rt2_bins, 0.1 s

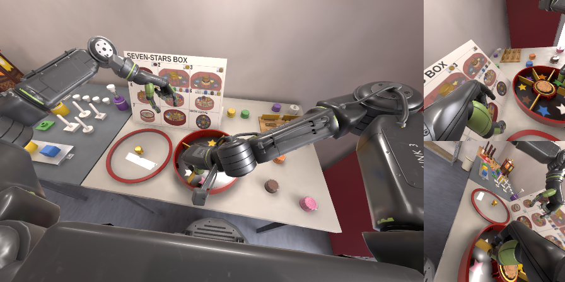R 291 87 69, 5 6 -100, 47 88 7, 0, tips 16 41 125, 17 55 126, 6 45 64, -10 42 57, -22 41 52. L 495 225 159, -26 -23 -94, -63 78 -1, 33, tips 15 -14 124, 15 -80 125, 6 -43 74, -10 -40 66, -22 -39 60. Base. Camera 96 10 505, 59 7 -80, 11 -99 0

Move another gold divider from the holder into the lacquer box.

0 127 128 127 128 128 128 255 128 128 128 128 128 128 128 128 128 128 128 128 128 128 128 128 128 128 128 128 128 167 128 128 128 128 128 128 128 128 128 128 128 128 128 128 128 128 128 128
